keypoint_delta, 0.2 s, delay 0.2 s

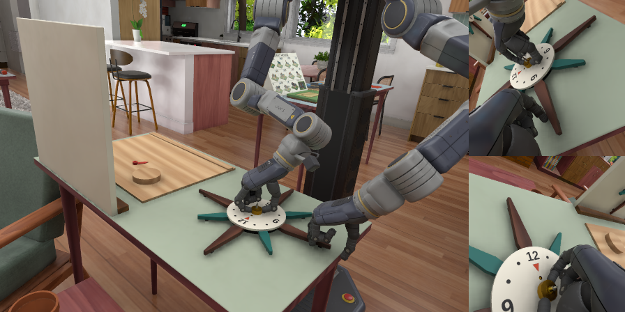R 80 421 697, 0 100 -1, -100 0 -9, 11, tips 17 29 106, 17 65 108, 6 45 63, -10 43 56, -22 42 51. L 223 420 577, 0 100 0, 82 0 -58, 35, tips 15 -12 124, 15 -81 125, 7 -44 75, -10 -40 66, -22 -39 60. Base. Camera 1217, 2 37 93, 100 -6 0

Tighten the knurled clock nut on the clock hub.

R504500500483500488512500515t501512495i502488494m500500500r500500500l500500500 L500500500504500497497500503t500500500m500500500r500500499l500500500 B500500500
